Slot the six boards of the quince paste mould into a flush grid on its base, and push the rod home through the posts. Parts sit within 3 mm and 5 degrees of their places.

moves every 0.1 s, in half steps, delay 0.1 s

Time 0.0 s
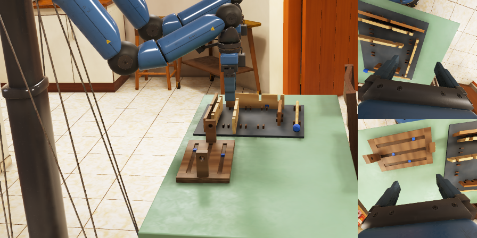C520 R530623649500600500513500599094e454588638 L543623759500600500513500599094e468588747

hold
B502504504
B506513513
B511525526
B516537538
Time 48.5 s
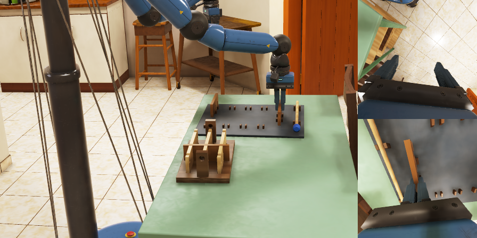C520 R579663724500600500402500520009e505580706 L527623861500600500475500597094e462588822

R500444500
R501416498
R496400493500504500500
R479408467502514501500
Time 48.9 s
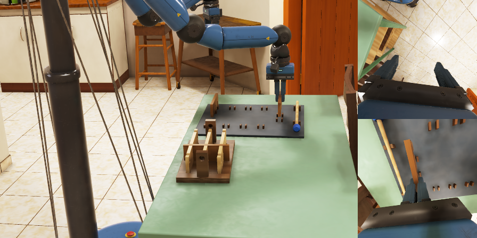C520 R580652724500600500402500520009e502583705 L528623861500600500475500597094e462588822

R462430439501524502500
R448462416499532502500
R441488403499538502500
R438500398499540502500
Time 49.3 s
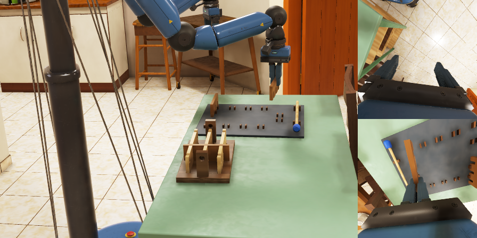C520 R572637712500600500407500536009e494589699 L527623861500600500475500597094e462588822

R438500398499540502500
R438500398498540499500
R438500398498540499500
R438500398499540502500
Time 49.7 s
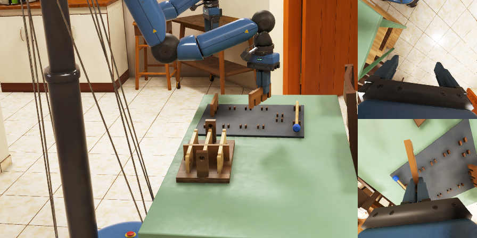C520 R559637689501600501422500562009e480595692 L527623861500600500475500597094e462588822

R440500399499540502500
R440500399498540501500
R438500398498540501500
R438500400500540500500
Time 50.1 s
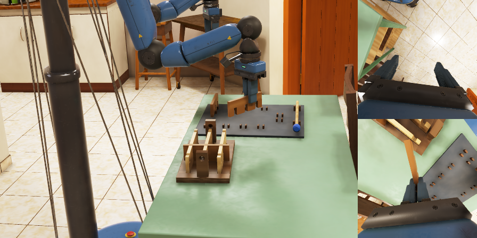C520 R545637667500600500444500583009e470598687 L527623861500600500475500597094e462588822

R438500398500540500500
R440500399498540501500
R440498399498540501500
R440498399499540502500
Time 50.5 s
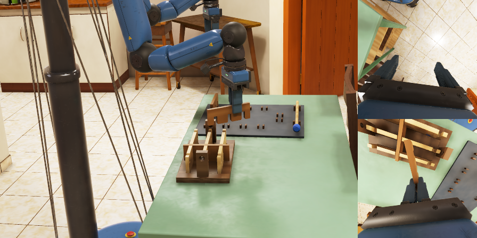C520 R532636645500600500472500596009e465599683 L527623861500600500475500597094e462588822

R440500399500538500500
R441502401498538499500
R445506409498536501500
R461516434499526502500
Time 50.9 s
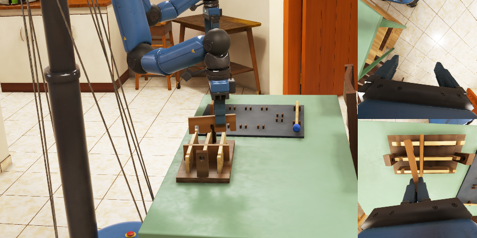C520 R518637623501600501501499600009e463599678 L527623861500600500475500597094e462588822

R478522462499514502500
R490516485
R499504496498502499500
R500500500
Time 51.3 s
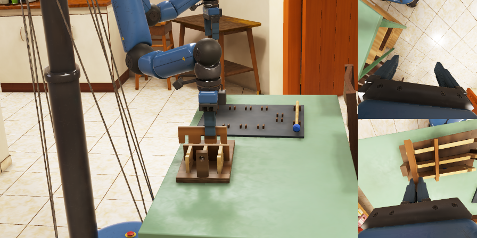C520 R512640614500600500514500599009e463598674 L527623861500600500475500597094e462588822

hold
R500502500
R500518500
R500536500
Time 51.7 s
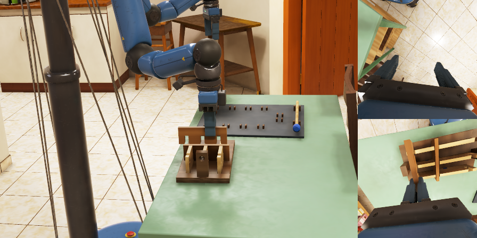C520 R512640614500600500515500599009e463598674 L527623861500600500475500597094e462588822

R500544500
R500544500
R500538500
R500530500
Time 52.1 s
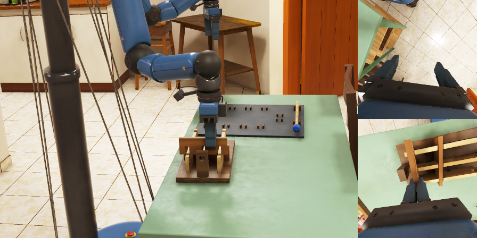C520 R513648613500600500515500599009e462599675 L527623861500600500475500597094e462588822

R500516500
hold
hold
R500500500499500502500
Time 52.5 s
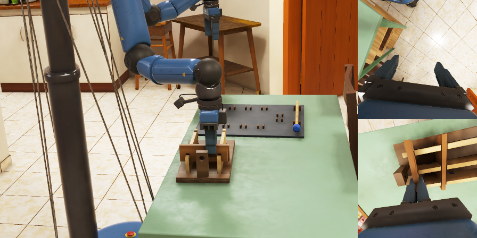C520 R513654614500600500515500599009e462599676 L527623861500600500475500597094e462588822

R500504500
R500506500
R500508500
R498510499
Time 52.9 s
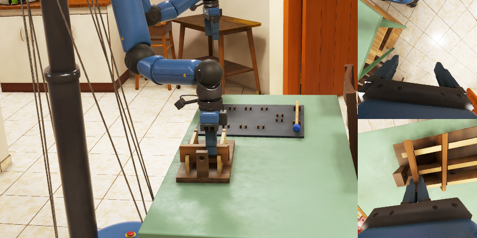C520 R513655614499600500515501599009e462599676 L527623861500600500475500597094e462588822

R498510499
R500508500
R500508500
R500508500
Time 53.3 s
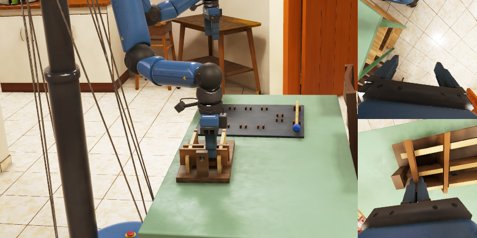C520 R513657613499600500515500599009e462599676 L527623861500600500475500597094e462588822

R500510500
R500510500
R500508500
R500508500
